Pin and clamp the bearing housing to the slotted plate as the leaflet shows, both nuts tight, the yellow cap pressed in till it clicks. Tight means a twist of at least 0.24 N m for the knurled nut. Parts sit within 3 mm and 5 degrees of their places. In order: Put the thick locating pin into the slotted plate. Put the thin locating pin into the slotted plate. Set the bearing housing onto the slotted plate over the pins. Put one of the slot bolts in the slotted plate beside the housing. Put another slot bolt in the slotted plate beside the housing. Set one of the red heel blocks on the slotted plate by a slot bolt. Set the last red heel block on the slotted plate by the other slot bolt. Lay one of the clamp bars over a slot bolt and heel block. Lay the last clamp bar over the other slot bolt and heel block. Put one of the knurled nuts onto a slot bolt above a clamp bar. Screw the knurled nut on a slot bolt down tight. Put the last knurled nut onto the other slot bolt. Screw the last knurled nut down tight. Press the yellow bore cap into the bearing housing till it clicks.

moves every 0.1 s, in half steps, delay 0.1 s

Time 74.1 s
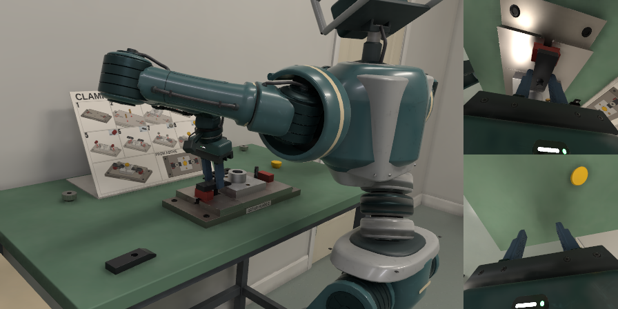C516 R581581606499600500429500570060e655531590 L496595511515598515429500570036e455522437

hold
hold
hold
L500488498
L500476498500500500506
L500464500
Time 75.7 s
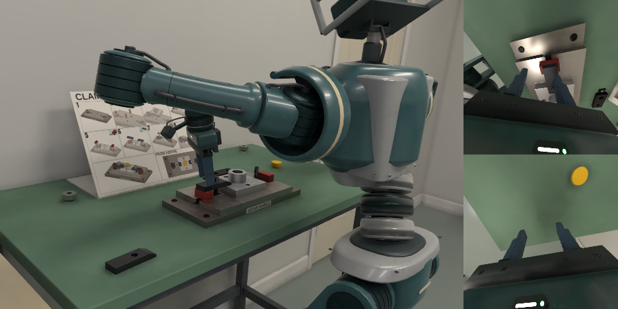C516 R581581606499600500429500570060e655531590 L491587497516599505473500596052e458521424

L473500439501570506500
L473500439501570506500
L471502439501572506500
L471502439501572504500
L471502439501572504500
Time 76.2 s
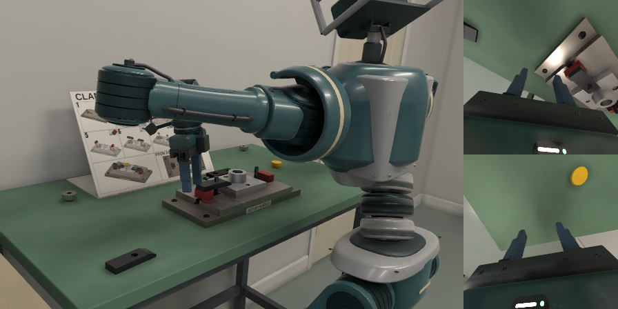C516 R581581606499600500429500570060e655531590 L483587482512599496537499593052e462526410

L471504439503572504500
L471510441503572504500
L471516441503572504500
L471520441505572503500
L471524441505572503500
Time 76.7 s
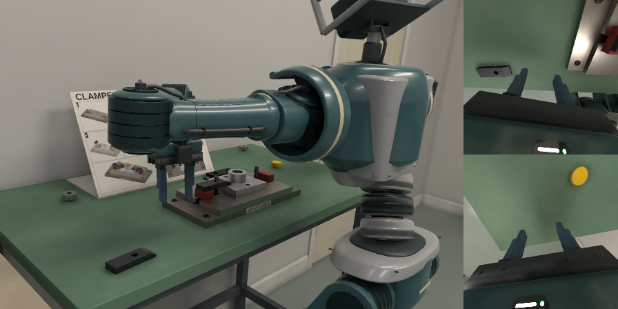C516 R581581606499600500429500570060e655531590 L475589466505600493586500552052e472532394

L474526443504572501500
L474526443504570501500e562530453
L471526441504572501500e566532452
L472526443504572499500e561526461
L474526443504572499500e560522467
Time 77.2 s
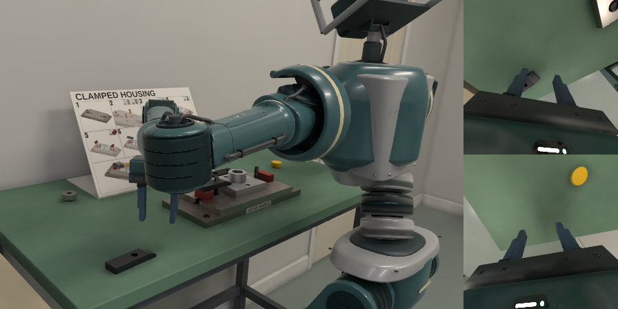C516 R581581606499600500429500570060e655530590 L467596451499600496599500490052e488540380

L476522449504566499500e553518474
L479518454504558499500
L485512466502542498500
L491506479500526498500
L495502491500514500500
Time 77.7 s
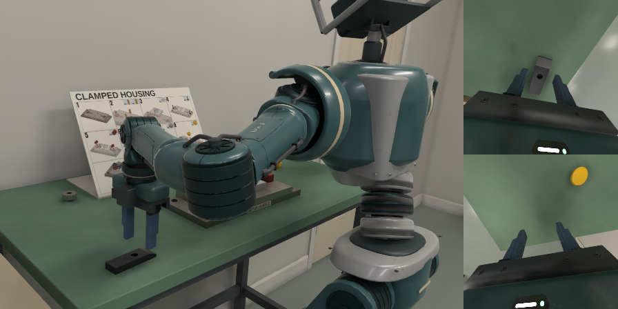C516 R581581606499600500429500570060e655530590 L461601438500600500580500440052e500544373

hold
hold
hold
L500500500500492500500
L500500500500482500500
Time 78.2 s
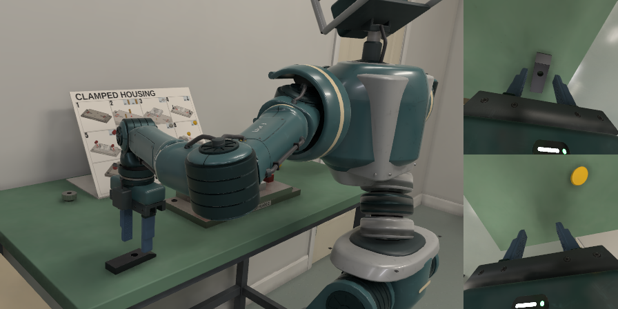C516 R581581606499600500429500570060e655530590 L461602437500600500576500435052e501544373

L500500500500464500500
L500500500500448500500e502508500
L500500498500438500500
L498500498500432500500
L498500498500428500500e502506500
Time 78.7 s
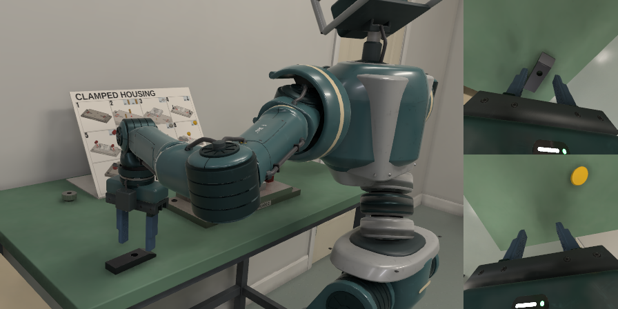C516 R581581606500600500429500570060e655530590 L461602437500600500594500465052e501545373

L498500498500428500500
L498500498500430500500
L500500498500430500500e502504500
L500500498500428500500
L500500498500428500500e504510499
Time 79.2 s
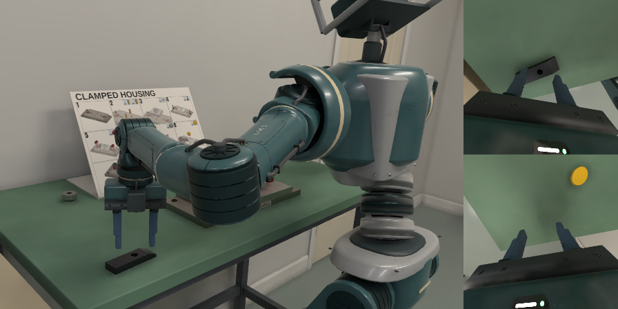C516 R581581606499600500429500570060e655530590 L460602436500600500596500529052e501545373

L498500498500430500500
L498500498500430500500
L498500498500428500500e502506500
L500500498500428500500
L498500498500428500500
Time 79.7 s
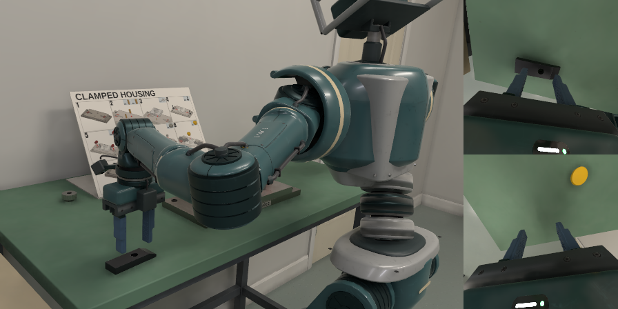C516 R581581606499600500429500570060e655531590 L460602436500600500558500581052e502547373

L500500498500430500500e502508502
L498500498500428500500
L500500498500428500500
L500500498500430500500e500506502
L500500498500428500500
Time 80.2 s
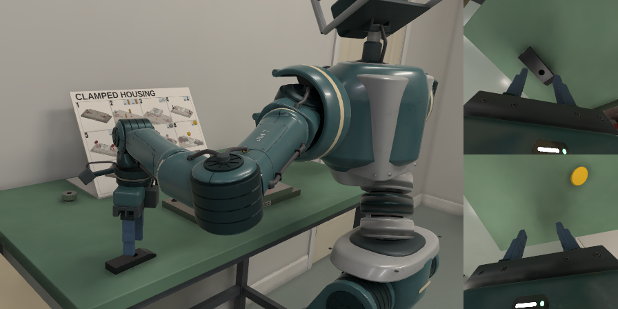C516 R581581606499600500429500570060e654530590 L459602435500600500497500600052e503548373

L498500498500428500500e500508502
L498500498500430500500
L498500500500434500500e500510502
L500500498500440498500
L500500498500456500500
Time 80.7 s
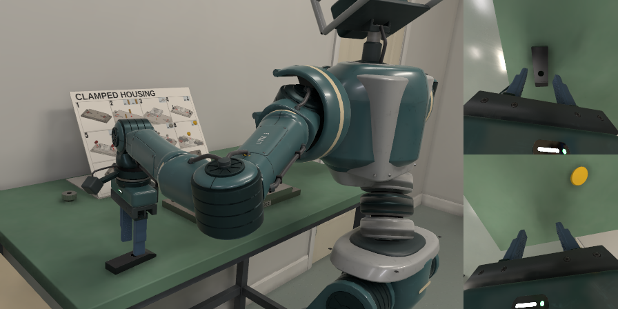C516 R581581606499600500429500570060e654531590 L459602435499600500438500579052e503550373

L500500500500474500500
L500500500500488500500
hold
hold
hold
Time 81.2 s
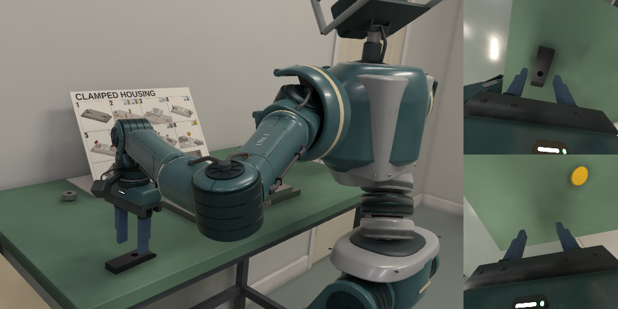C516 R581581606499600500429500570060e655531590 L459601434500600500422500563052e503550373

L498512500500502500500
L498524500
L498530500500502500500e500506502
L500530500e500506502
L500524500
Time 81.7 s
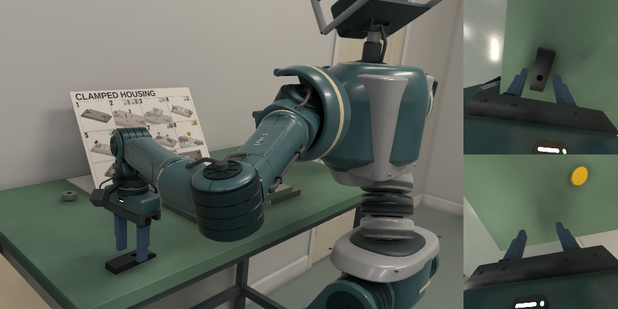C516 R581581606499600500429500570060e654531590 L459606434500600500423500564052e503551373

L500518500
hold
hold
hold
L500500500500500500468
hold
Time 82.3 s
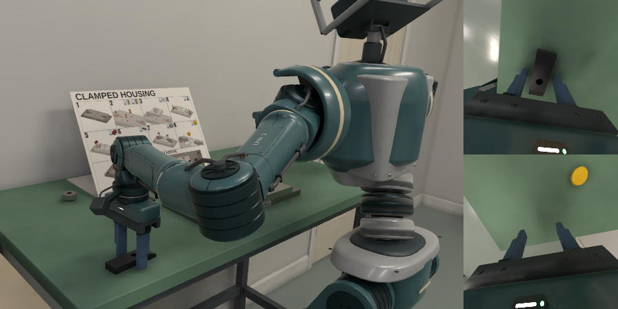C516 R581581606499600500429500570060e655531590 L459609434500600500423500564052e503551373

hold
hold
hold
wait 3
L500488500
L503474504500504500500
